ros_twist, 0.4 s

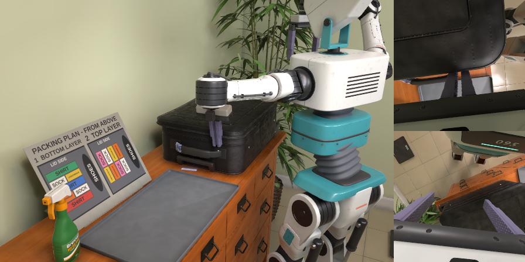R 294 -85 452, 0 0 -100, 0 100 0, 128. L 295 338 144, 10 -19 -98, -85 -53 2, 9. Base. Camera -805 1087 687, 81 -48 -35, -51 -86 0

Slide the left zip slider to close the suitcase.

right_twist: {linear: {x: 0.000, y: 0.000, z: 0.000}, angular: {x: 0.00, y: 0.00, z: 0.00}}
right_gripper: {position: 0.128}
left_twist: {linear: {x: -0.069, y: -0.042, z: 0.000}, angular: {x: 0.00, y: 0.00, z: 0.00}}
left_gripper: {position: 0.000}
cmd_vel: {linear: {x: 0.000, y: 0.000}, angular: {z: 0.000}}
